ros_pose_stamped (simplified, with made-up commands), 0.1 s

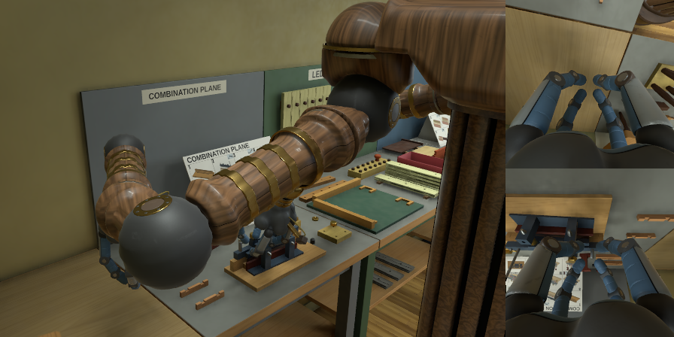R 445 212 120, 49 5 -87, 52 78 34, 35, tips 0 -28 179, 29 2 180, 0 27 179, -27 0 179. L 398 575 168, 0 0 -100, -47 -88 0, 25, tips 0 22 179, 23 0 179, 0 -23 179, -22 0 179. Base. Camera -450 874 728, 76 -55 -33, -58 -81 1
right_pose: {position: {x: 0.4450, y: 0.2122, z: 0.1195}, orientation: {x: 0.312, y: 0.915, z: 0.106, w: 0.231}}
right_gripper: {position: 0.0353}
right_thumb: {thumb_x: 0.0000, thumb_y: -0.0282, thumb_z: 0.1795}
right_index: {index_x: 0.0287, index_y: 0.0015, index_z: 0.1797}
right_middle: {middle_x: 0.0002, middle_y: 0.0267, middle_z: 0.1785}
right_ring: {ring_x: -0.0267, ring_y: -0.0002, ring_z: 0.1786}
left_pose: {position: {x: 0.3981, y: 0.5747, z: 0.1684}, orientation: {x: 0.970, y: -0.242, z: 0.000, w: 0.001}}
left_gripper: {position: 0.0251}
left_thumb: {thumb_x: 0.0000, thumb_y: 0.0221, thumb_z: 0.1788}
left_index: {index_x: 0.0227, index_y: 0.0001, index_z: 0.1790}
left_middle: {middle_x: 0.0002, middle_y: -0.0225, middle_z: 0.1789}
left_ring: {ring_x: -0.0224, ring_y: 0.0002, ring_z: 0.1790}
base: {forward: 0.0000, left: 0.0000, turn_left: 0.000}

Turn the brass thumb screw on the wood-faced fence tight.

right_pose: {position: {x: 0.4377, y: 0.1809, z: 0.1197}, orientation: {x: 0.312, y: 0.915, z: 0.112, w: 0.231}}
right_gripper: {position: 0.0336}
right_thumb: {thumb_x: 0.0000, thumb_y: -0.0261, thumb_z: 0.1779}
right_index: {index_x: 0.0281, index_y: 0.0006, index_z: 0.1788}
right_middle: {middle_x: 0.0002, middle_y: 0.0265, middle_z: 0.1785}
right_ring: {ring_x: -0.0270, ring_y: -0.0002, ring_z: 0.1786}
left_pose: {position: {x: 0.3988, y: 0.5736, z: 0.1691}, orientation: {x: 0.970, y: -0.242, z: 0.000, w: 0.001}}
left_gripper: {position: 0.0252}
left_thumb: {thumb_x: 0.0000, thumb_y: 0.0224, thumb_z: 0.1790}
left_index: {index_x: 0.0226, index_y: 0.0001, index_z: 0.1790}
left_middle: {middle_x: 0.0002, middle_y: -0.0224, middle_z: 0.1790}
base: {forward: 0.0003, left: 0.0005, turn_left: 0.000}
